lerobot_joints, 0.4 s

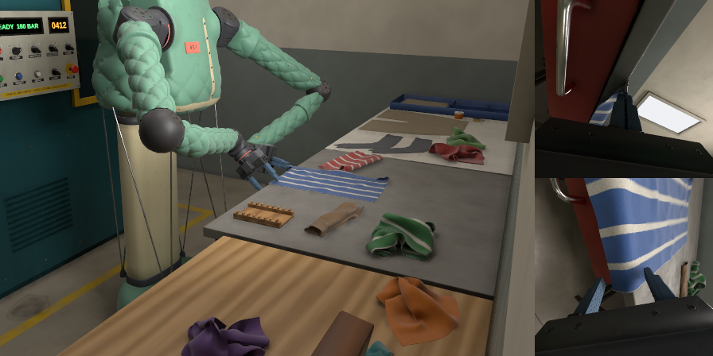R joints 61 39 -116 133 -5 -86 15, 504 -68 791, 72 10 -68, 68 10 73, 68. L joints 49 45 -123 127 -63 -94 -145, 466 123 808, 98 -19 -4, 8 23 97, 2. Torso joints 757. Base. Camera 1350 -1549 1393, -47 82 -32, 86 51 2
{"right_j1.pos": 61.1, "right_j2.pos": 39.2, "right_j3.pos": -116.2, "right_j4.pos": 132.7, "right_j5.pos": -5.0, "right_j6.pos": -86.2, "right_j7.pos": 14.5, "right_grip.pos": 62, "left_j1.pos": 49.4, "left_j2.pos": 45.2, "left_j3.pos": -123.2, "left_j4.pos": 127.3, "left_j5.pos": -62.6, "left_j6.pos": -93.5, "left_j7.pos": -144.7, "left_grip.pos": 2, "t1.pos": 756.6, "forward.pos": 0.0, "left.pos": 0.0, "turn_left.pos": 0.0}

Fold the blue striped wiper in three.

{"right_j1.pos": 60.1, "right_j2.pos": 39.2, "right_j3.pos": -116.9, "right_j4.pos": 132.7, "right_j5.pos": -9.3, "right_j6.pos": -87.2, "right_j7.pos": 15.4, "right_grip.pos": 55, "left_j1.pos": 49.4, "left_j2.pos": 45.2, "left_j3.pos": -123.2, "left_j4.pos": 127.3, "left_j5.pos": -62.6, "left_j6.pos": -93.6, "left_j7.pos": -144.7, "left_grip.pos": 1, "t1.pos": 756.6, "forward.pos": 0.0, "left.pos": 0.0, "turn_left.pos": 0.0}
